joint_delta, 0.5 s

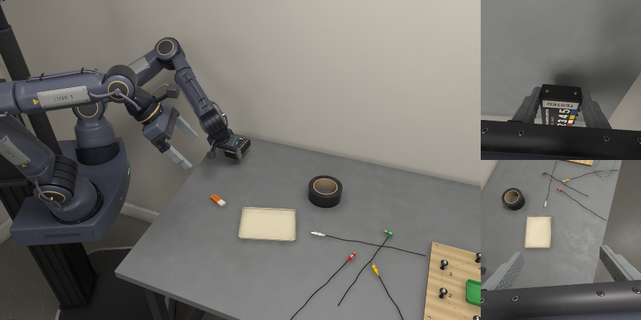R joints 0 -6 6 96 -26 58 12, 463 -294 420, 57 -4 -82, -7 -100 0, 110. L joints 9 63 39 90 -89 75 -52, 555 143 59, 25 36 -90, -86 51 -3, 55. Torso joints 525. Base. Camera 588 -1107 1030, 0 78 -63, 100 -4 -5

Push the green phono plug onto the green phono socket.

R500500500499500501500500 L443510518368541572407490
